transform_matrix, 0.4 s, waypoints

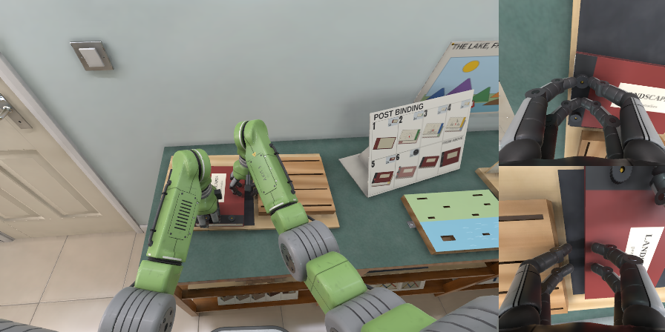R 564 -2 50, 1 6 -100, 2 100 6, 28, tips 18 -22 147, 18 22 146, -18 22 147, -18 -22 146. L 462 107 52, 1 -7 -100, 100 10 0, 14, tips 19 15 145, 18 -15 145, -18 -5 145, -18 4 146. Base. Camera 105 -2 733, 63 -2 -77, -2 -100 0
right matrix: -1.000 0.018 0.007 0.564 0.019 0.998 0.063 -0.002 -0.006 0.063 -0.998 0.050; gripper: 0.028; thumb: 0.018 -0.022 0.147; index: 0.018 0.022 0.146; middle: -0.018 0.022 0.147; ring: -0.018 -0.022 0.146
left matrix: -0.096 0.995 0.008 0.462 0.993 0.097 -0.071 0.107 -0.071 0.001 -0.997 0.052; gripper: 0.014; thumb: 0.019 0.015 0.145; index: 0.018 -0.015 0.145; middle: -0.018 -0.005 0.145; ring: -0.018 0.004 0.146
base: 0.000 0.000 0.000

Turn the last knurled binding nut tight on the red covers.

right matrix: -0.999 0.036 -0.006 0.562 0.035 0.999 0.037 -0.005 0.007 0.037 -0.999 0.035; gripper: 0.036; thumb: 0.018 -0.021 0.146; index: 0.018 0.030 0.149; middle: -0.018 0.029 0.149; ring: -0.018 -0.021 0.147
left matrix: -0.058 0.998 0.000 0.462 0.996 0.057 -0.070 0.107 -0.070 -0.004 -0.998 0.052; gripper: 0.000; thumb: 0.019 -0.017 0.126; index: 0.019 0.028 0.115; middle: -0.018 0.036 0.112; ring: -0.018 -0.039 0.110
